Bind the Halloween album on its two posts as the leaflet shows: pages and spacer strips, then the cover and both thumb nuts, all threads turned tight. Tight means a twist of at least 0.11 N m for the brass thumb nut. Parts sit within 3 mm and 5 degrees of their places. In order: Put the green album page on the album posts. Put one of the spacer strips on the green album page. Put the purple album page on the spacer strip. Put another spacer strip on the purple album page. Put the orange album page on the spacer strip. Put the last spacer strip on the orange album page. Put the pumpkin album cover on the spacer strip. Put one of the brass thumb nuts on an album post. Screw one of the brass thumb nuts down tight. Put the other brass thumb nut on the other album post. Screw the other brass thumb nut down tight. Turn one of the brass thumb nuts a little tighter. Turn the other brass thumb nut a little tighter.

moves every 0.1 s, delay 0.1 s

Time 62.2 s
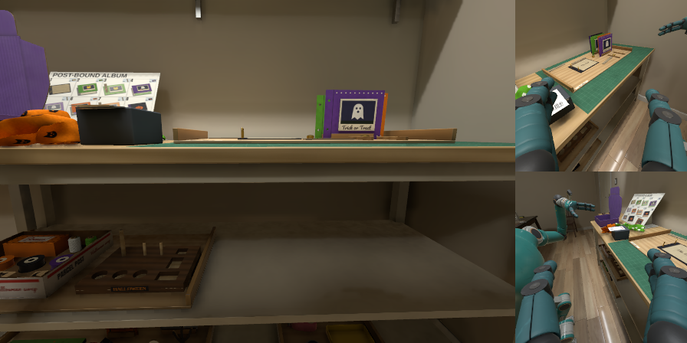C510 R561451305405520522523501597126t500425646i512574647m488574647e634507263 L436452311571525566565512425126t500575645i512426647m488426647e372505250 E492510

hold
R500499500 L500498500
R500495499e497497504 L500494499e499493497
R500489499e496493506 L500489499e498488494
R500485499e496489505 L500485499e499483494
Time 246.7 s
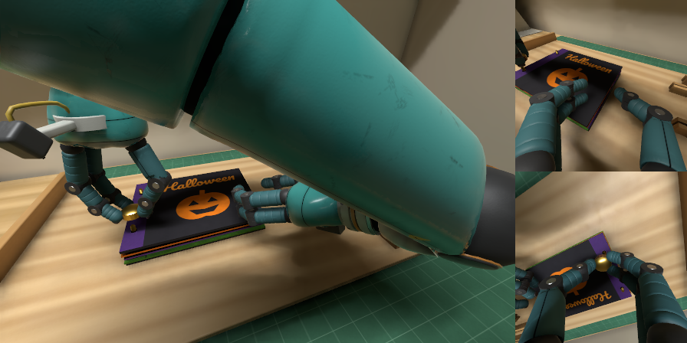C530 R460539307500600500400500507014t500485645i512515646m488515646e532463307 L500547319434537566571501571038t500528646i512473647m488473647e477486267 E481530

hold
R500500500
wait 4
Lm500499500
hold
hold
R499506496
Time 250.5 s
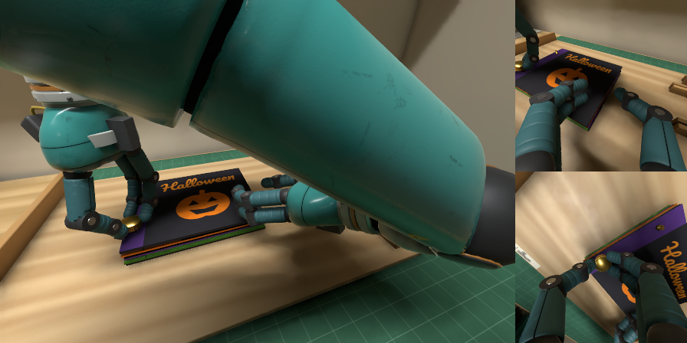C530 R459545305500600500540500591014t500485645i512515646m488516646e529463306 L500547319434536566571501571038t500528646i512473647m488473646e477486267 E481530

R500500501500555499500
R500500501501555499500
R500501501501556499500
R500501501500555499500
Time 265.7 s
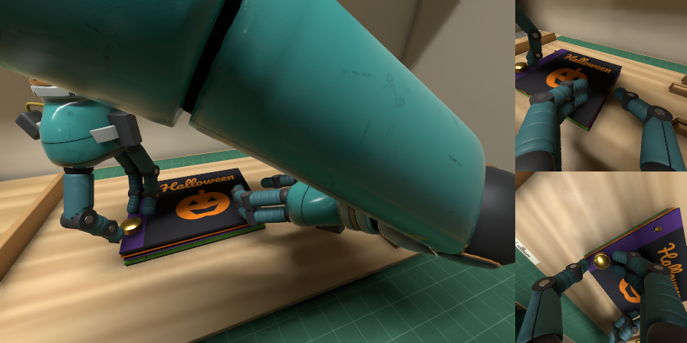C530 R459544305500600500494500600031t500475645i512524646m488524646e530465306 L500546320434536566571500571038t500528646i512473647m488473646e477486267 E481530

R499500500500445501500
R500502500499445500500
R500502501500445500500
R500503501500444501500
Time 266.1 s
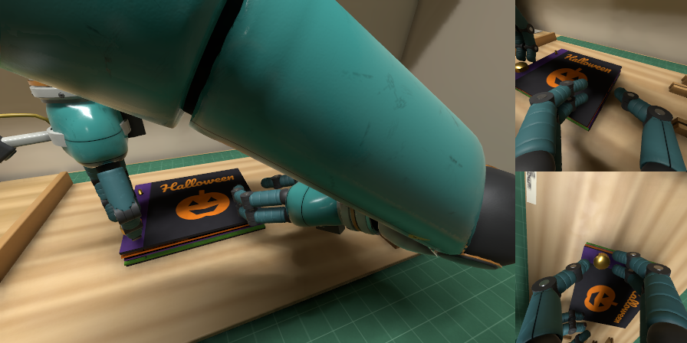C530 R459544305501600500422501562031t500475645i512524646m488524646e530466306 L500547319434536566571501571038t500528646i512473647m488473647e477486267 E481530

R500502500499449501500
R500502500499468500500
R500501500500489500500
hold
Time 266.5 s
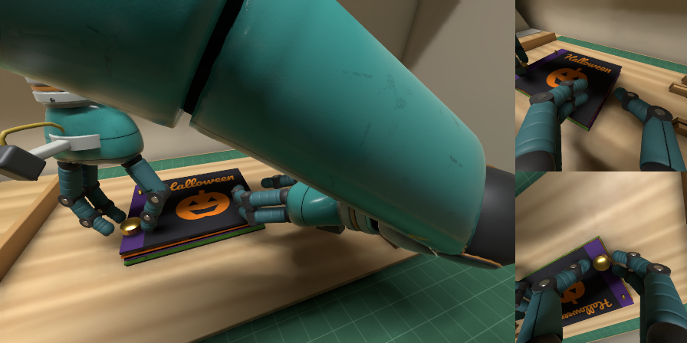C530 R459545305501600500400501507031t500475645i512524646m488524646e530467306 L500547319434536566571501571038t500528646i512473647m488473647e477486267 E481530

R500500501
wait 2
Rt500504500i500497500m500496500
R500501500i500496500m500495500
Rt500505500i500496500
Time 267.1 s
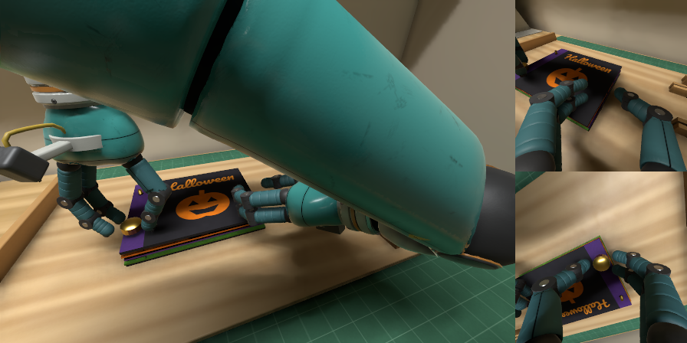C530 R459545305500600500400500507028t500477645i512523646m488522646e530467306 L500547319434536566571501571038t500528646i512473647m488473647e477486267 E481530

R500502501t500504500i500496500m500495500
Rt500504500i500496500m500495500
Rt500499500i500496500m500495500 Lm500499500
Rt500499500i500496500m500499500
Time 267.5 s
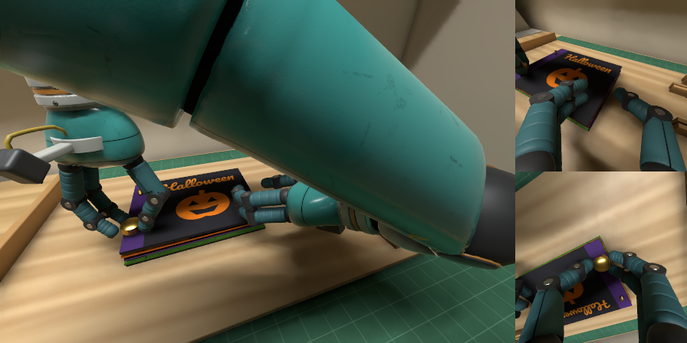C530 R459546305501600500400501507020t500481646i512518646m488517647e530468306 L500547319434536566571501571038t500528646i512473647m488473647e477486267 E481530

R499500500500504500500i500496500m500501500
R500500500500523500500i500496500m500501500
R500500500500544499500i500495500
R500500501500553499500t500505499i500497499m500495499e499495500
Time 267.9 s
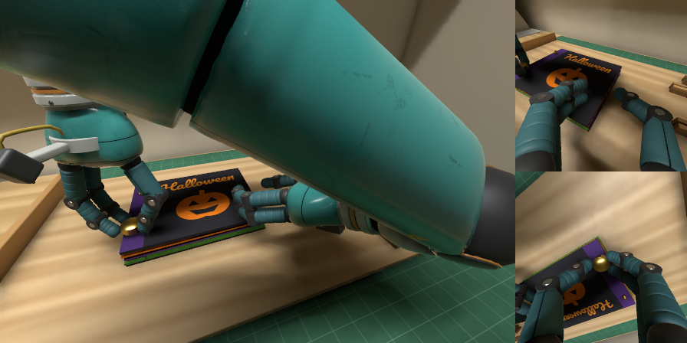C530 R459546305500600500405500531020t500479646i512514647m488517647e530467306 L500547319434536566571501571038t500528646i512473647m488473646e477486267 E481530

R500500501500555499500t500516494i500490495m500487495
R501501501500555499500t500525489i500484492m500480492
R501500501501556499500t500525487i500482491m500478490
R501500501501556499500t500525487i500481491m500478490
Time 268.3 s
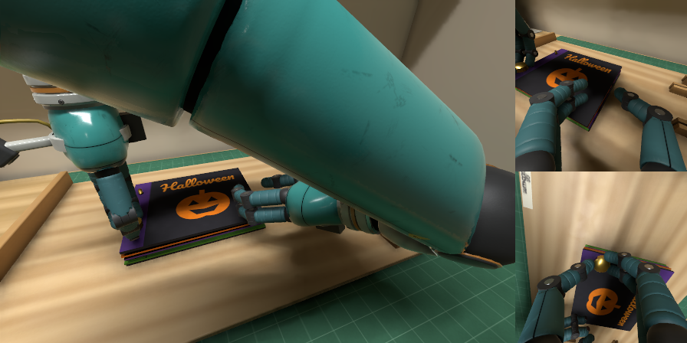C530 R461544307500600499459501591014t500483645i512512645m488516646e532465309 L503545322434536566571500571038t500528646i512473647m488473646e479485270 E481530

R502500501500555499500
R502500501500555499500t500524488
R502500501500556499500
R501500501500556499500
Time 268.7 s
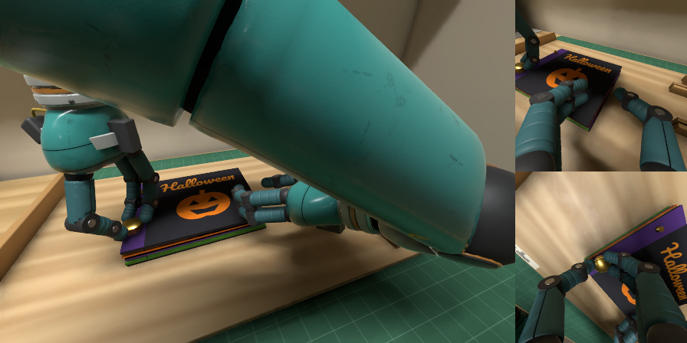C530 R461544308500600500540500592013t500483644i512511645m488516646e532464309 L503545322434537566571500571037t500528646i512473647m488473646e479485270 E481530

R501500500500555499500e499494499
R501500500500555499500
R501500500500555499500
R501500499500555499500
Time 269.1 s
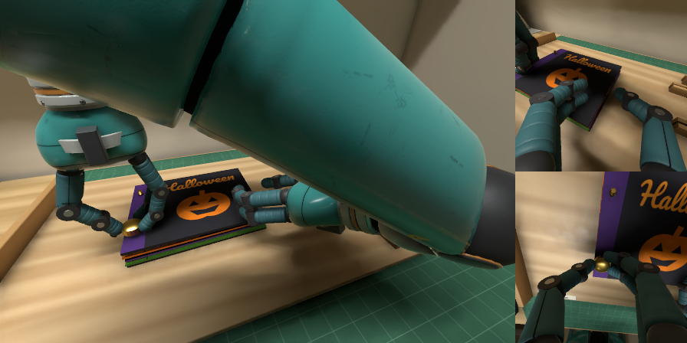C530 R459546305499600500595501531013t500484644i512511645m488516646e529463306 L500547319434537566571500571037t500528646i512473647m488473646e477486267 E481530

R500500499500555499500
R500500499500555499500
R500500499501555499500
R499500499501555499500
